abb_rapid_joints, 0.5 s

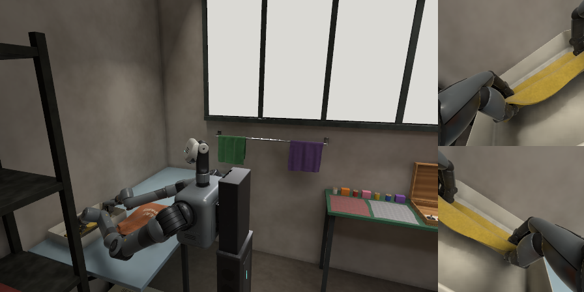R joints 59 29 -63 62 25 -41 67, 798 -79 849, 26 14 -95, 96 -1 26, 5, tips 16 35 124, 24 56 125, 6 58 125, -13 54 120. L joints 49 18 -34 60 11 -47 43, 803 113 852, 28 -7 -96, -96 0 -28, 7, tips 18 -36 123, 25 -59 124, 6 -59 124, -14 -58 121. Torso joints 597. Base. Camera -428 933 1680, 38 -89 -26, -92 -39 -1
T_ROB_R: MoveAbsJ [59.5,29.3,-63.0,62.4,24.8,-41.1,66.8], vmax, fine, tool0;
T_ROB_R: g_MoveTo 5.5;
T_ROB_R: Set_thumb [15.8,35.0,123.6];
T_ROB_R: Set_index [24.3,56.3,125.0];
T_ROB_R: Set_middle [5.6,57.7,124.8];
T_ROB_R: Set_ring [-13.2,54.1,120.2];
T_ROB_L: MoveAbsJ [49.2,17.5,-33.8,59.5,10.9,-47.2,42.8], vmax, fine, tool0;
T_ROB_L: g_MoveTo 6.7;
T_ROB_L: Set_thumb [17.6,-36.0,123.3];
T_ROB_L: Set_index [24.6,-59.2,124.4];
T_ROB_L: Set_middle [5.6,-59.2,124.3];
T_ROB_L: Set_ring [-13.5,-57.6,120.9];
Set_torso [597.3];
Set_base [0.0,0.0,0.0];

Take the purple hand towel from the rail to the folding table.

T_ROB_R: MoveAbsJ [60.1,30.1,-62.7,63.4,26.9,-41.9,65.2], vmax, fine, tool0;
T_ROB_R: g_MoveTo 20.3;
T_ROB_R: Set_thumb [16.7,26.5,123.7];
T_ROB_R: Set_index [25.9,67.1,124.8];
T_ROB_R: Set_middle [5.6,66.9,124.5];
T_ROB_R: Set_ring [-14.7,67.0,121.0];
T_ROB_L: MoveAbsJ [49.5,17.9,-33.5,60.9,12.0,-49.2,42.1], vmax, fine, tool0;
T_ROB_L: g_MoveTo 26.8;
T_ROB_L: Set_thumb [16.6,-23.1,123.4];
T_ROB_L: Set_index [26.1,-70.1,124.5];
T_ROB_L: Set_middle [5.6,-70.4,124.3];
T_ROB_L: Set_ring [-15.0,-70.9,121.0];
Set_base [0.1,0.0,0.0];
